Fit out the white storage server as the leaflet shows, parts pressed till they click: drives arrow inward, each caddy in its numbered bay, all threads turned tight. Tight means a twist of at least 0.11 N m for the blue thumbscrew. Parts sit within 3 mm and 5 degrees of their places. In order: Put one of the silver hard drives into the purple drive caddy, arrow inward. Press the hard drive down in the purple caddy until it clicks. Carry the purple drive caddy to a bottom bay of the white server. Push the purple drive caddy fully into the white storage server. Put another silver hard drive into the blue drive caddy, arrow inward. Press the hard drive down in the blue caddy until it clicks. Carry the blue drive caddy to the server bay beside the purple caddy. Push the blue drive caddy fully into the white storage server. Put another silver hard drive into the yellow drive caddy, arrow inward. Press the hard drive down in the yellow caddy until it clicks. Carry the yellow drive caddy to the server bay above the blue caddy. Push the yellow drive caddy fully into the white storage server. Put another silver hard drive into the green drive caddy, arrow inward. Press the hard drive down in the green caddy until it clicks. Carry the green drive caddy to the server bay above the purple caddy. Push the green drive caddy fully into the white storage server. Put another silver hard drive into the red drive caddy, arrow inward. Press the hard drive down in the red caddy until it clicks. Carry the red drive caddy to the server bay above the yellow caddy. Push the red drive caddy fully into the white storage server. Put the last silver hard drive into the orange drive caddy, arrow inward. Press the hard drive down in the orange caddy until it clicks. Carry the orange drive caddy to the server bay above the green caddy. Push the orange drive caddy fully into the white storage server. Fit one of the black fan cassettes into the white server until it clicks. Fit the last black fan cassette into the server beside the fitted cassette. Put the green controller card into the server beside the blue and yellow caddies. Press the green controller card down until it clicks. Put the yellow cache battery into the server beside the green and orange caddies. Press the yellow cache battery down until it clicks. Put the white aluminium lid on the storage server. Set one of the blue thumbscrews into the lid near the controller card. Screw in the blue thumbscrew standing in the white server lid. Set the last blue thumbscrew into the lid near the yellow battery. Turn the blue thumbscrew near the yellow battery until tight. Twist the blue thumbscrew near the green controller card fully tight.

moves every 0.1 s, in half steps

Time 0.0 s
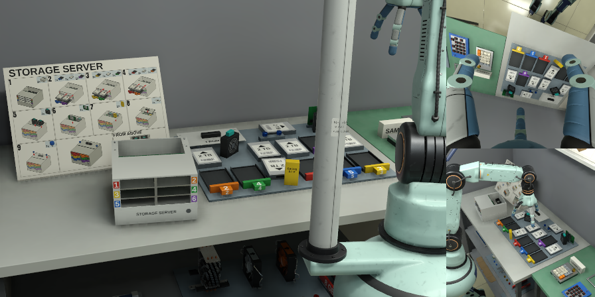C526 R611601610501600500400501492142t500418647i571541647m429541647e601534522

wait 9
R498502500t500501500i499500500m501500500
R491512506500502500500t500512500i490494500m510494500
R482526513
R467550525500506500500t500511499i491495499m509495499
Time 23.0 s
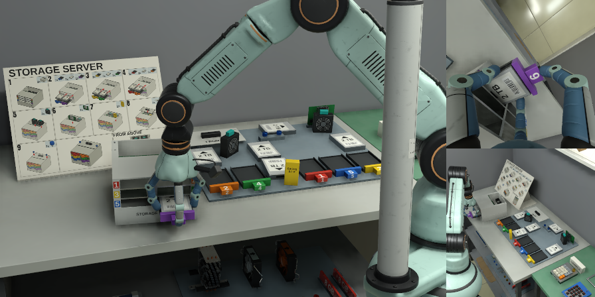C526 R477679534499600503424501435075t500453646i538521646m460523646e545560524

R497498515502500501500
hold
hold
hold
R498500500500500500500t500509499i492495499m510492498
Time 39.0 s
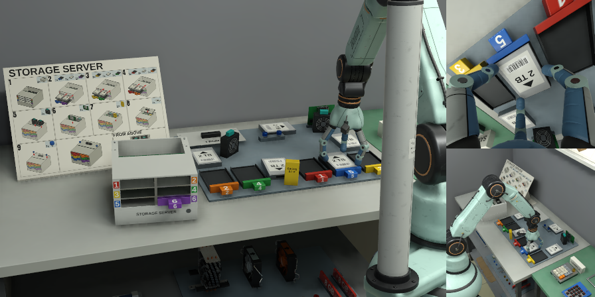C526 R587686624500600500427500568082t500450648i541525648m457524648e595556567

R502480475500534500500t500499499i502500499m498501499
R503490462500552500500t500504499i498498499m505498499
R503500454498560499500i497497500m506496500
R501504463498550499500t500502500i498498500m504498500
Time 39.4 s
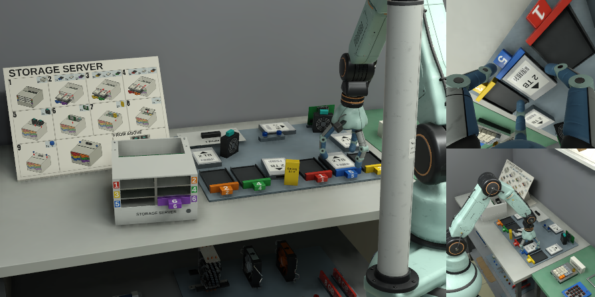C526 R587683616500600500455500590090t500448646i546527647m453527646e595552562

R500506475500534500500m502499500
R499504488500516500500
hold
hold
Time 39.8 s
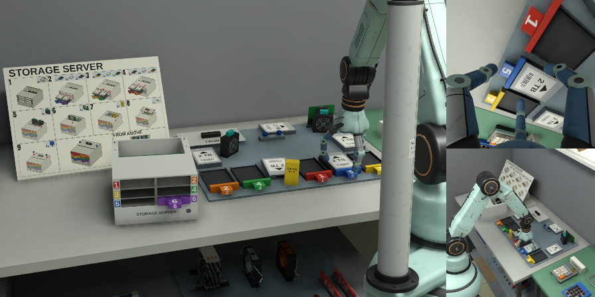C526 R587684613500600500470500595088t500448646i545526647m455526646e595551561

hold
hold
R502512501
R500522502
R500526502
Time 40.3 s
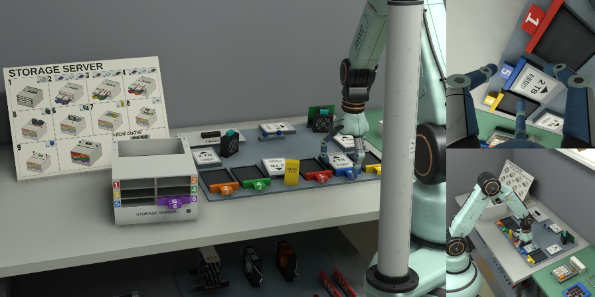C526 R587686613500600500470500595088t500448646i545526647m455526646e594552562

R500524500
R500514500
hold
hold
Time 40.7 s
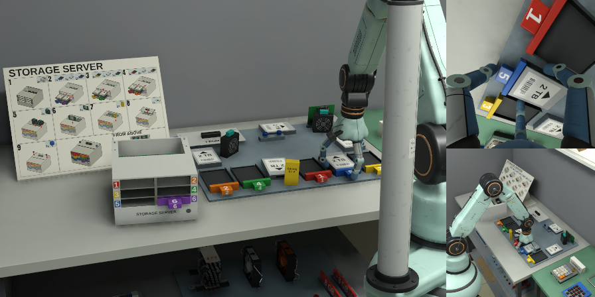C526 R587689613500600500470500595088t500448646i544526647m455526646e594554564

hold
Rt500505500i496498500m504497500
hold
Rt500505500i496498500m505497500
Rt500499500i496497500m500501500
Rt500502500i497498500m503498500
Rt500509499i489494498m511494499
Rt500516498i482490496m520489497
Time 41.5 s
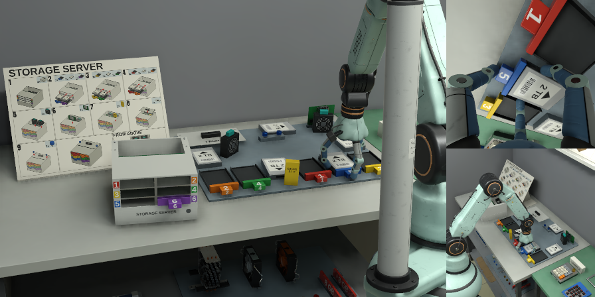C526 R587689613500600500470500595078t500453647i540522646m458524646e594554564

Rt500518497i480489495m522488496
hold
Rt500516497
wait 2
R500488502
R498474500
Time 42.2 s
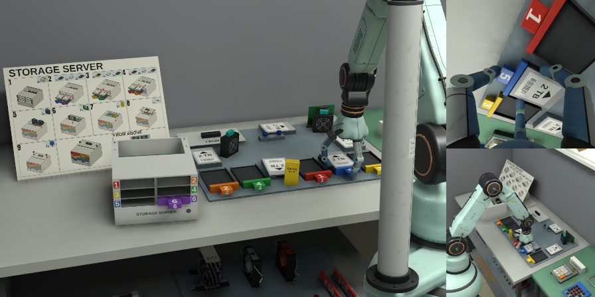C526 R588687614500600500470500595076t500455646i539522646m459523647e594553564

R492464494
R482456484
R461454466
R440452449
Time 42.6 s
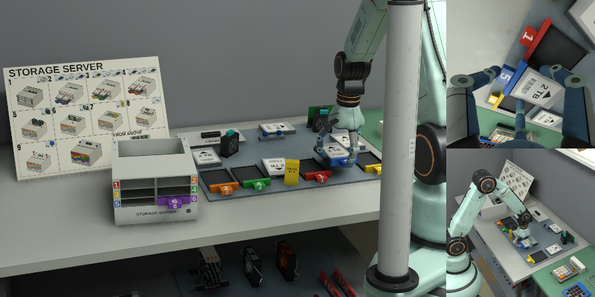C526 R581678608500600500470500595075t500455646i539522646m459523647e593548556

R425450438500502500500i480491495m520489495
R422450435500504502500
R416458428
R415468428500502500500
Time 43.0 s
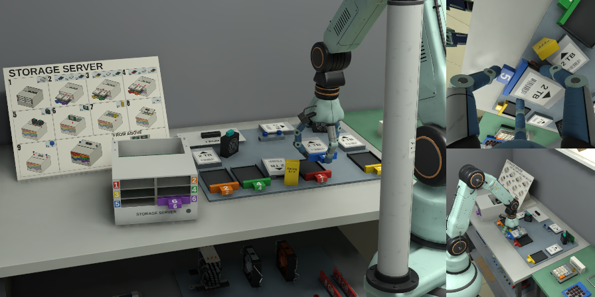C526 R566669596500600501472499596075t500455646i539522646m459523647e590541542

R410476427500502500500
R410480425500502502500
R412482425500502502500
R410482425500502502500
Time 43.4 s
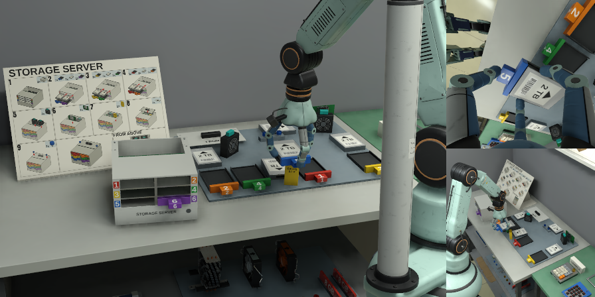C526 R544664577500600502473498596075t500455646i539522646m459523647e587539533

R410482425
R409482423498504500500i480491495m521490495
R410482425
R408482426500502502500
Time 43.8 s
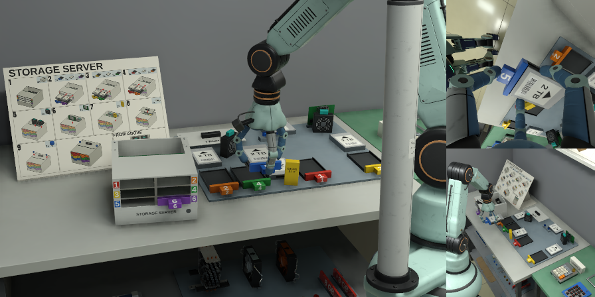C526 R524660561501600502475498597075t500455646i539522646m459523647e581539529

R410482427500502502500
R410482427500502502500
R410482425
R407482424500502502500
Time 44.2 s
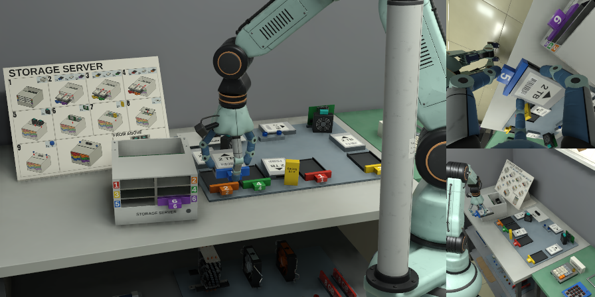C526 R504657545500600503477497597075t500455646i539522646m459523647e573541525

R407488424500504502500
R410494427i479492495
R408500426
R410510427500502502500
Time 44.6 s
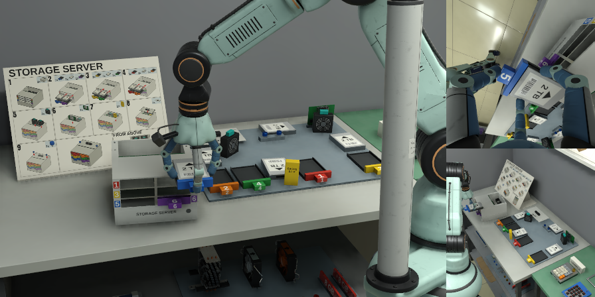C526 R484656528500600503479497598075t500455646i539523646m459523647e561547521

R417534432
R425560438500502500500
R431574445t500513498m522490495
R434576450500502502500
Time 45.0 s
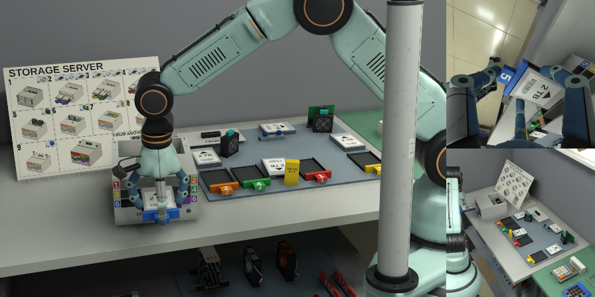C526 R468669515501600504480497598075t500455646i539523646m459523647e544559515

R443566469
R455548494
R472526519499502502500
R485508530
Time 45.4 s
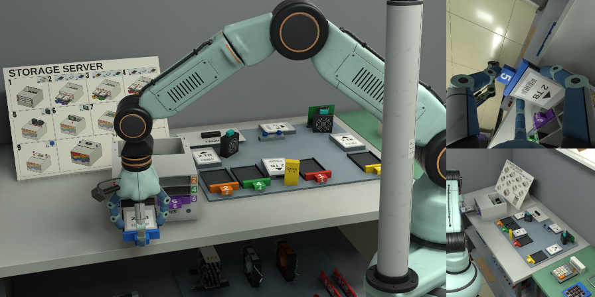C526 R460678515500600503482497598075t500456646i539523646m459523647e535570514

R495498522500500502500
R500498508m523491495
hold
hold
hold
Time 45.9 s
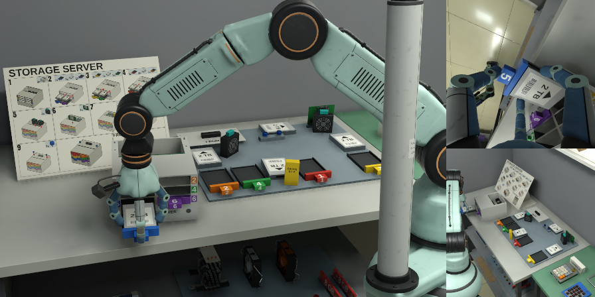C526 R459678517500600503481497598075t500456646i539523646m459524647e534570515

R498498511502500501500
R498500519
R497500521
R496498524
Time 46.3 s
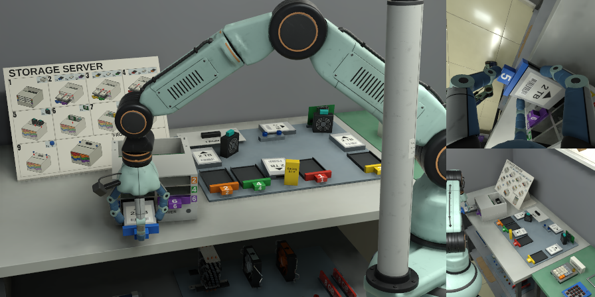C526 R459678520499600504481496598075t500456646i539523646m459524647e534570516

R494498526
R495498528
R494498534i478492496m522491495
R493498539
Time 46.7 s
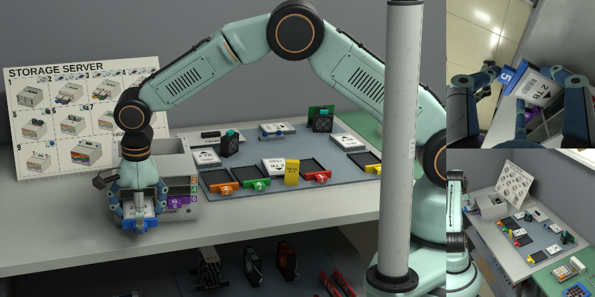C526 R458678526499600504481496598075t500456646i539523646m459524647e534572519

R494500534
R494500526
R497498515502500501500
hold
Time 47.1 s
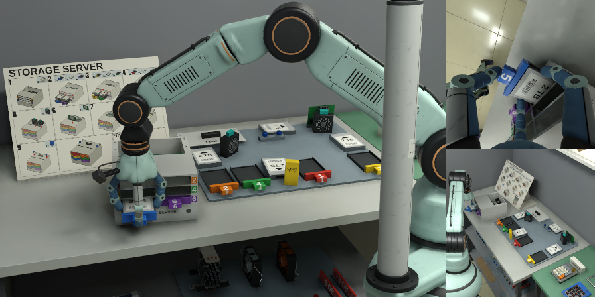C526 R456678532499600504481496598075t500456646i539524647m459524647e533573522

hold
hold
R500500500500500500500t500509499i483494497m518493497
Rt500503499i494498499m506498499
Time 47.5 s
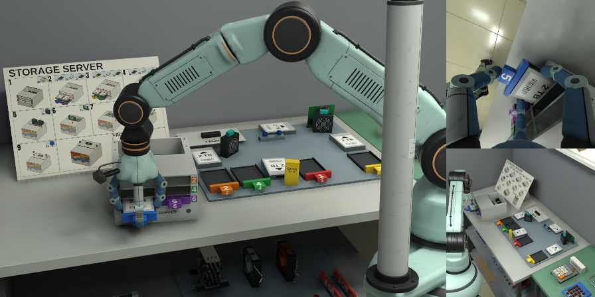C526 R457679532499600504481496598076t500456646i539524647m459524647e533573522

Rt500499500i501500500m499500500
Rt500497500i503502500m497501500
Rt500495500i504502500m496502500
Rt500488500i509505500m492505500
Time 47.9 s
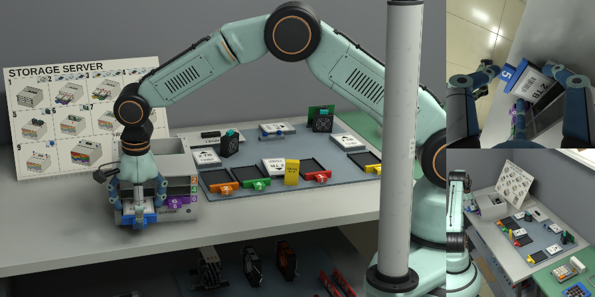C526 R457678532499600504481495598082t500453646i542525647m456525647e534573522

Rt500491500i507503500m494504500
Rm498502500
R500500498
R501500487m501499500
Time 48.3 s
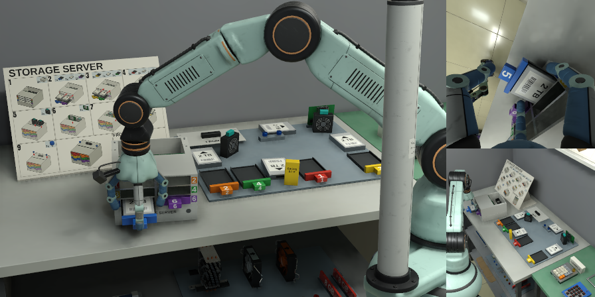C526 R457678532499600505481495598096t500444646i549528647m451529647e534573522

R504502472
R509504451
R513506435
R515508428
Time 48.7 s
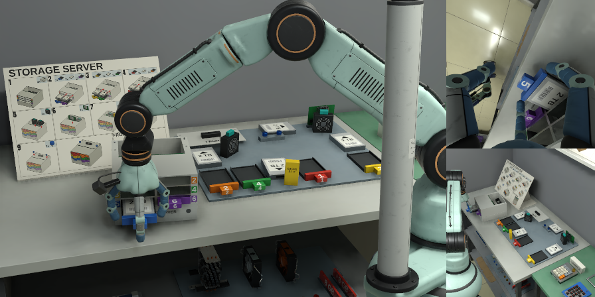C526 R459679520499600505481495598096t500444646i549528647m451528647e534571517

R516512432
R528510454500506498500
R538506478500512500500
R549504496498518500500
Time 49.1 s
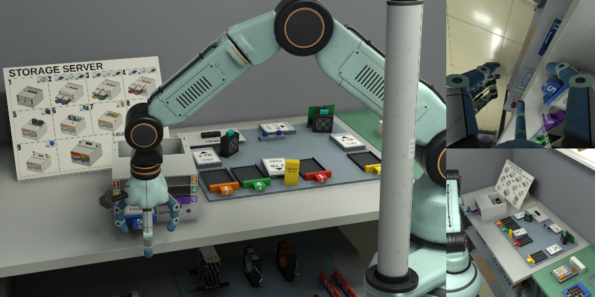C526 R465681511499600505487495599096t500444646i549528647m451528647e536568513

R553504506498520500500
R532500515500512500500
R510496522
R497496523
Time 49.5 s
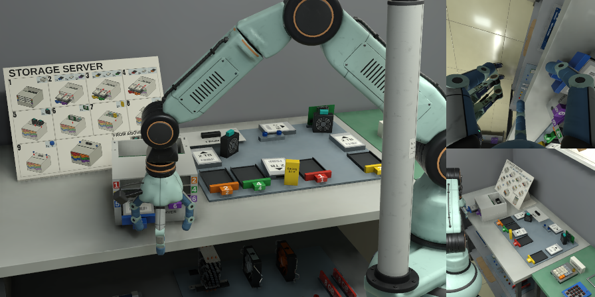C526 R471681515499600504495495600095t500444646i549526647m451528647e540563514

R494494526
R491494539i500503499
R490496552i500503499
R491498549i500503499
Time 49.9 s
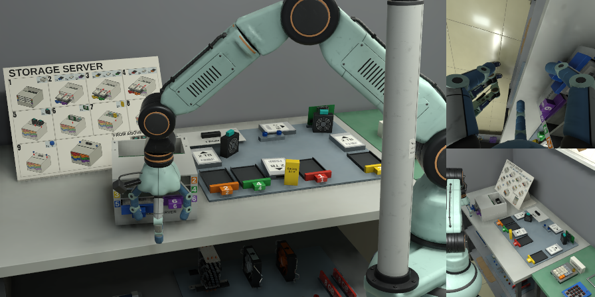C526 R469680524499600504495496600095t500444646i548527646m451528647e540564518

R493500537
R494500526i501502500
R496500519i501502500
hold
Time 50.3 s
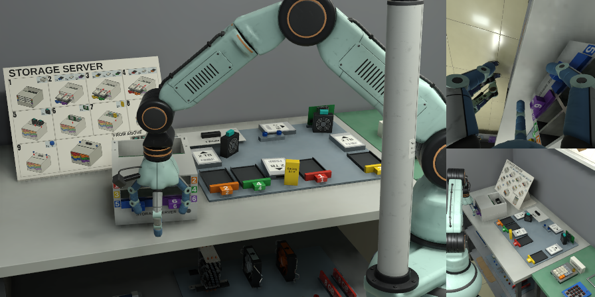C526 R468680529499600504495496600096t500444646i548528646m451528647e539565521

R499500504
hold
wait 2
R503498485t500502500i496499500m503498500
R508494473500502500500t500507500i489495500m510494500
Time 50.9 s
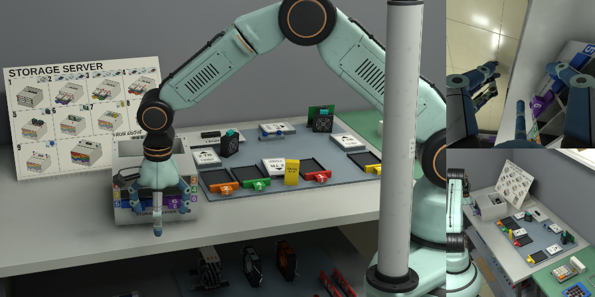C526 R468680528499600505495495600095t500444646i547528646m452528647e539565521

R522472488498506500500t500514499i482489498m517490498
R535446516496510501500t500518498i479487496m521488496
R543422541496512501500t500496500i507504500m494503500
R549416556496514499500i514508502
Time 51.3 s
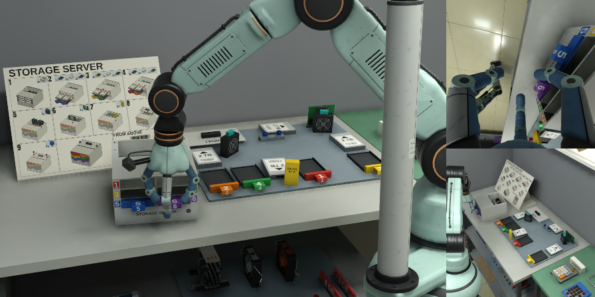C526 R475669531498600503501497600059t500459645i530518644m468518645e548557522

R557428564496518499500
R567448574496520499500m494504500
R571474581496522499500
R575490589494524499500
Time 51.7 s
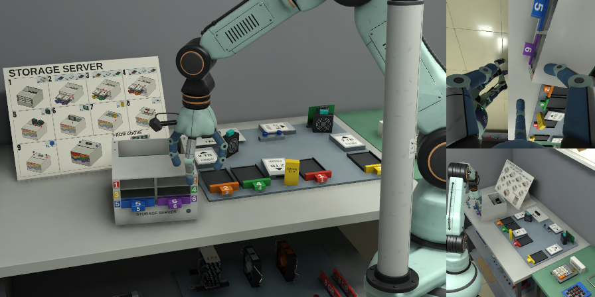C526 R489657546498600500516501599089t500447646i545526647m455526646e562548527

R578502592494524499500
R578508590496524499500
R577512586496522499500
R575516587496522499500
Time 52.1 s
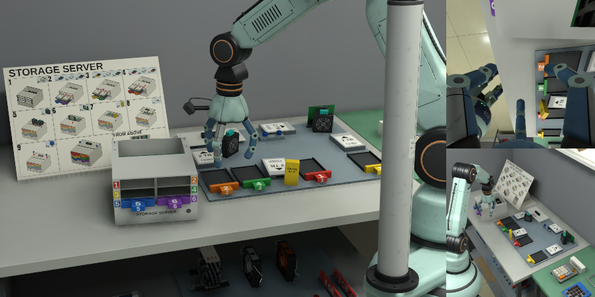C526 R506658566497600495533506594089t500447646i546526647m454526646e570545534

R575520589495524497500
R575520589493524498500
R578520590493524498500
R577518588495522497500
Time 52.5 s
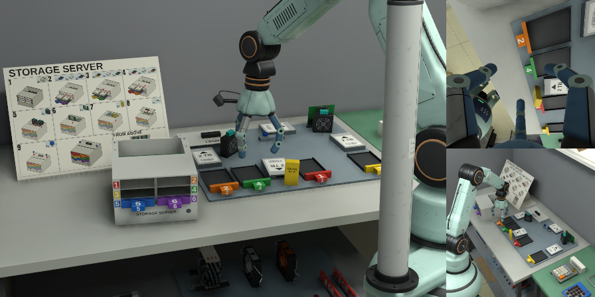C526 R523663585497599490550510586089t500447646i546526647m454526646e575547543

R578518590495524497500
R575518589495524497500
R575520589495522497500
R575520589495522497500
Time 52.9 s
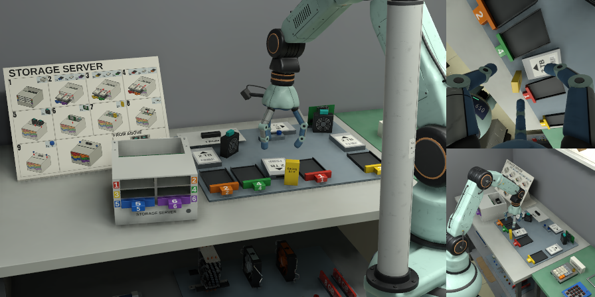C526 R540667605497599486564513575089t500447646i546526647m454526646e579551554

R576520591497524497500
R578518590495524497500
R578518590495522495500
R578520590495522495500
